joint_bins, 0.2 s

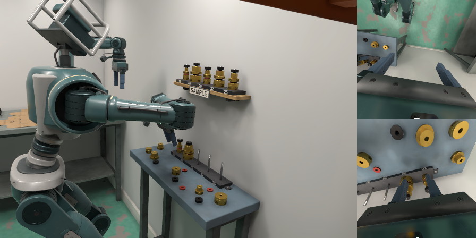R joints 86 23 -92 107 -115 84 -97, 465 -33 90, 35 2 -94, -5 100 1, 46. L joints -3 123 31 123 132 -92 44, 303 286 313, 0 0 -100, 0 100 0, 110. Torso joints 346. Base. Camera -48 -1029 494, 46 85 -25, 88 -47 6

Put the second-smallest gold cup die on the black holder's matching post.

123 106 123 125 120 131 146 106 128 128 128 128 128 128 128 255 128 128 128 128
